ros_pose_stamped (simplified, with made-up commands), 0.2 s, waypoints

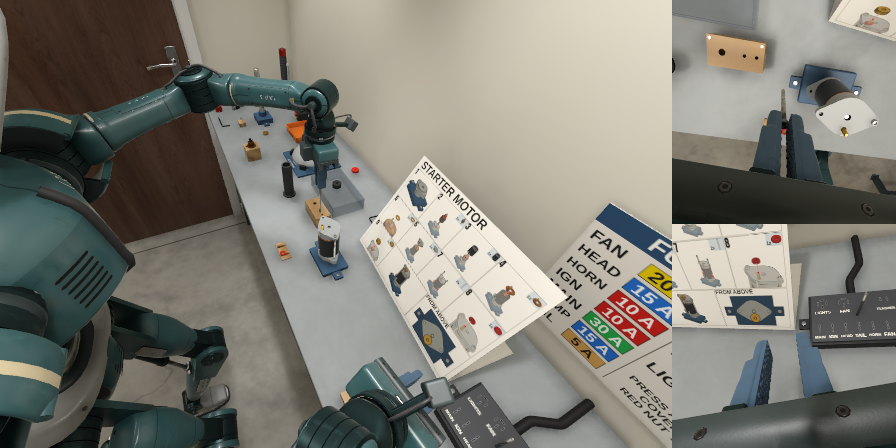R 533 -331 197, 75 19 -64, 24 -97 -1, 24. L 552 166 206, -1 -1 -100, 0 -100 1, 7. Base. Camera 352 -404 673, 28 64 -71, 93 -37 3
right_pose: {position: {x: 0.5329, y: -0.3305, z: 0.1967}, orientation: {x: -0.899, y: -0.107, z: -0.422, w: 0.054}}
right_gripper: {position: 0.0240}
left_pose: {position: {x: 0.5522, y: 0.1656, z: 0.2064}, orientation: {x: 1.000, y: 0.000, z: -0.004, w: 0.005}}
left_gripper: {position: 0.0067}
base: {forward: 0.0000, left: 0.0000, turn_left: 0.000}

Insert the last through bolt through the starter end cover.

right_pose: {position: {x: 0.5336, y: -0.3306, z: 0.1973}, orientation: {x: -0.900, y: -0.109, z: -0.420, w: 0.051}}
left_pose: {position: {x: 0.5333, y: 0.1309, z: 0.2399}, orientation: {x: 0.933, y: 0.360, z: 0.002, w: 0.001}}
left_gripper: {position: 0.0002}
base: {forward: 0.0000, left: -0.0001, turn_left: 0.000}
